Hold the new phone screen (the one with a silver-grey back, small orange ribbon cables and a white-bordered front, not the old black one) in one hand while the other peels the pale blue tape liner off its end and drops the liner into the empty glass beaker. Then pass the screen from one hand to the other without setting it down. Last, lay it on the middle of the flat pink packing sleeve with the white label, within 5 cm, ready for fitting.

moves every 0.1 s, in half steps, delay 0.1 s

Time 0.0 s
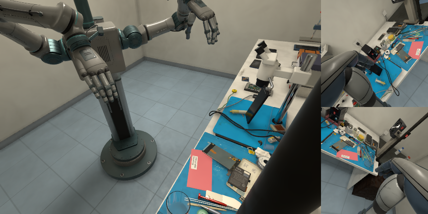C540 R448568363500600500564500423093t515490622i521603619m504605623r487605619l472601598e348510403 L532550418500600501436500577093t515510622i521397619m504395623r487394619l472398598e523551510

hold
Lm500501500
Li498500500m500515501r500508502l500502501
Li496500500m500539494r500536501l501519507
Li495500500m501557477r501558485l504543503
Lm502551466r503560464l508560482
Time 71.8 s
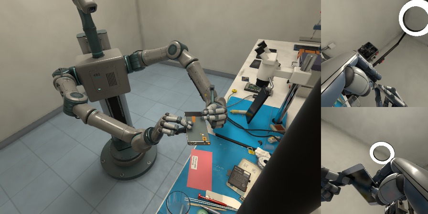C540 R515594342593492465492400501000t515543620i523554621m505554621r492529565l484531556e397601391 L526591352417473452445533577000t501453619i524448620m508443625r492470574l482469566e514576458

L507502507492500494500t513506503i501495501m499501498l500499502
L514504512485500490500t512518503i501484503m499489499r500499502l500499502
L522506515483500488500t514525503i501479503m499484498
L528506518482500487500t508521501i500482502m499486499l500500502
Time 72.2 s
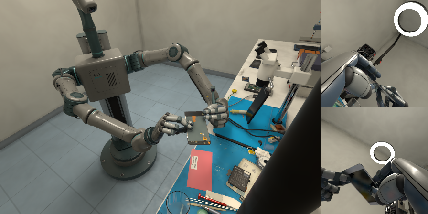C540 R515594342593492465492400501000t515543620i523554621m505554621r492528565l484531556e397601391 L529592354415474454448544573020t510469622i525435623m507433624r491469577l482468568e514580456

L529508519483500488500t507516499i499490500m499491498r500500501
L535508519485500490500t503506500i499496500m500497499l500500502
L543504522487502493500t501500500
L549500525492502494500
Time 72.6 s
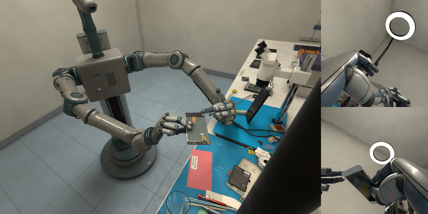C540 R515594342593492465492400501000t515543620i523554621m505554621r492528565l484531556e397601391 L537593359412476458452556568042t516482622i524425623m507425623r491469578l482468570e515589453

L553492529
L550486532
L539486529
L526488525
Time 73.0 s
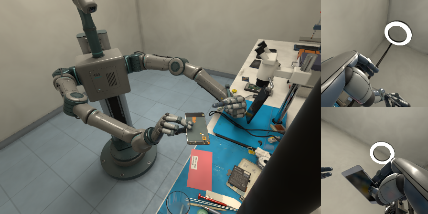C540 R515594342593492465492400502000t515543620i523554621m505554621r492528565l484531556e397601391 L547591366412477459454558567040t515480622i524425623m507425623r491469578l482468570e516595453

L515494516
Rt504531480m500485491l500500501
hold
hold
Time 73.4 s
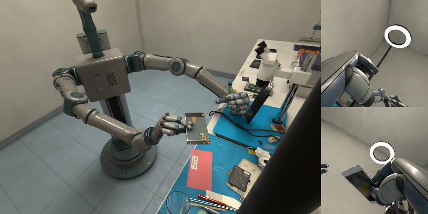C540 R515594342593492465492400502000t515542620i523553621m505554621r492528565l483531556e397601391 L549590368412477459453558567040t515480622i524425623m507425623r491469578l482468570e517595454

hold
hold
L499500499
hold
hold
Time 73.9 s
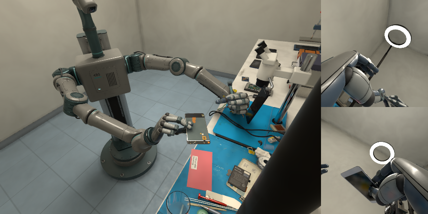C540 R515594342593492465492400501000t514542620i523553621m505554621r492528565l483531556e397601391 L549590367412477459453558567040t515480622i524425623m507425623r491469578l482468570e516595454

hold
R504512499503502509500
R509526495504506518500
R509534492504508524500
R511538492506508527500e482496490
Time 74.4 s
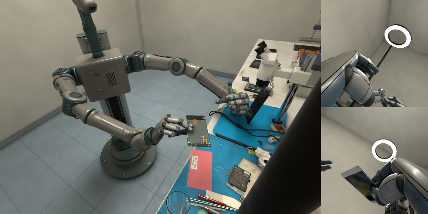C540 R516597341593499463499400500000t514542620i523553621m505554621r492528565l483531556e396601391 L549590367412477459453558567040t515480622i524425623m507425623r491469578l482468570e516595454

R513538490508508528500
R513540490506508530500
R513540493506508530500
R511540492506508530500
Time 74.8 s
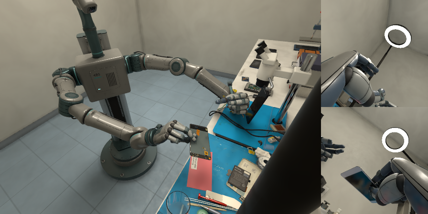C540 R518607339588522457522403495000t514542620i523553621m505554621r492528565l483531556e394599389 L549590367412477459453558567040t515480622i524425623m507425623r491469578l482468570e516595454

R513540490506508530500
R516540490506508530500
R514540492508508528500
R514540492508508528500
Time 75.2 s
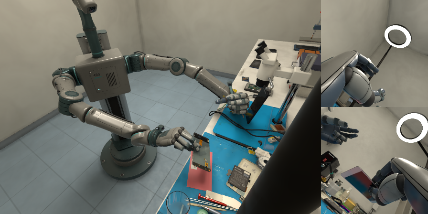C540 R521616337579541454541409489000t514542620i523553621m505554621r492528565l483531556e395598390 L549590367412477459453558567040t515480622i524425623m507425623r491469578l482468570e516595454

R514544492505508526500
R514548495504506521500
R511542495503504511500
R509534495501502504500
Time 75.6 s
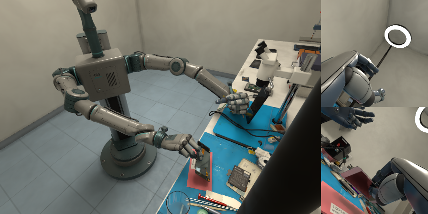C540 R524628335566557452557420483000t514542620i523553621m505554621r492528565l483531556e401600394 L549590367412477459453558567040t515480622i524425623m507425623r491469578l482468570e516595454

R506528497
R503520500
R497518500
R496516501
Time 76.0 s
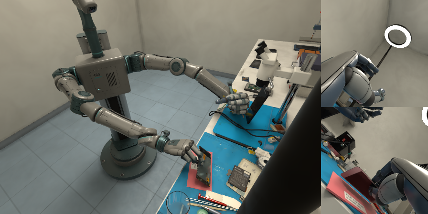C540 R525634335566558452558420482000t514542620i523553621m505554621r492528565l483531556e403604395 L549590367412477459453558567040t515480622i524425623m507425623r491469578l482468570e516595454

R493516501
R491518503
R493512501e492508491
hold
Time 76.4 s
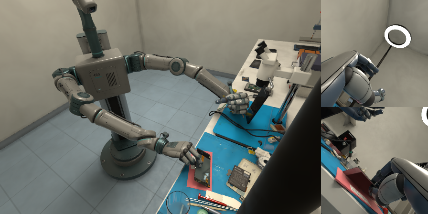C540 R523637335566558452558420483000t514542621i523553621m505553621r492528565l483531556e401605394 L549590368412477459453558567040t515480622i524425623m507425623r491469578l482468570e516595454

Rm500487492
hold
Rt503525486i497486494m500490495
Rt501509496i499495498m500497498r500500499
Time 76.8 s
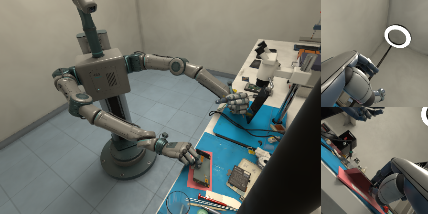C540 R523637335566558452557420482000t514542621i523553621m505553621r492528565l483531556e401605394 L549590368412477459453558567040t515480622i524425623m507425623r491469578l482468570e516595454

Rt500499500i501501500m500501500r500500501l501500500
Rt500497500i501503501m500503500r499500500l500500499
Rt500496499i500504501m500505500r500500499l499500500
Rt500493500i500508502m501509501r500501504l500499505
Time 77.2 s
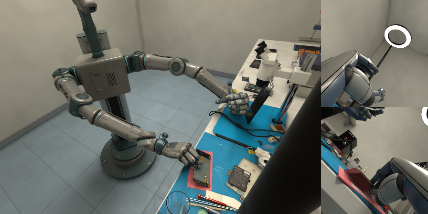C540 R523637335566558452558420482002t514538621i523556621m505556621r492528565l483531556e401605394 L549590367412477459453558567040t515480622i524425623m507425623r491469578l482468570e516595454

Rm501505501r500501506l500500507
R500500500t501497501i501504501m501503501l500501510
Rr500500503l500501508
R494500503r500501503l500501504
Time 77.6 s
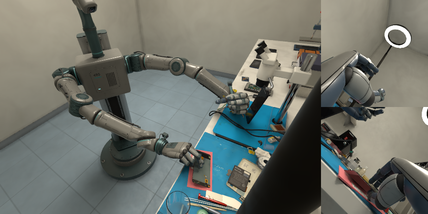C540 R523637335566558452558420482015t515532621i523562623m506562622r492529571l482531564e401605394 L549590367412477459453558567040t515480622i524425623m507425623r491469578l482468570e516595454

R487500504r499501503l500501502
R484498504r499501503l500501502
R483500505r499501503l500501502
R482500504r500501503l500501502
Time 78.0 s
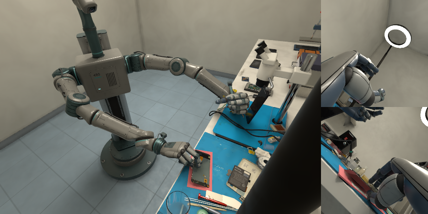C540 R520637336566558452558420482015t515532622i524562623m506562622r491531575l482532567e397602391 L549590367412477459453558567040t515480622i524425623m507425623r491469578l482468570e516595454

R481500507l500501502
R481500507
R482500504l500500502
R489502503
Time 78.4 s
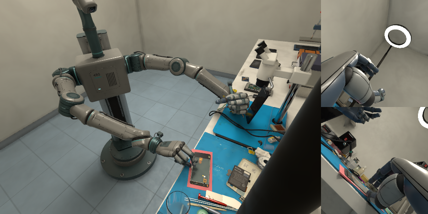C540 R516637337566558452558420483014t515533622i524562623m506562622r491531578l482533569e393599388 L549590367412477459453558567040t515480622i524425623m507425623r491469578l482468570e516595454

R496500501
hold
hold
R490484504
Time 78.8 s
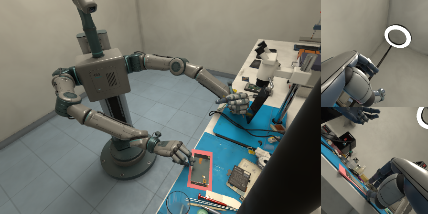C540 R515637337566558452558420482014t515533622i524562623m506562622r491531578l481532570e392599388 L549590367412477459453558567040t515480622i524425623m507425623r491469578l482468570e516595454

R479466507t500494500i500506500m501507500
R464456509t500485500i500514500m501515500
R457454513i500514500
R450450514t500491500i500510499m500508500
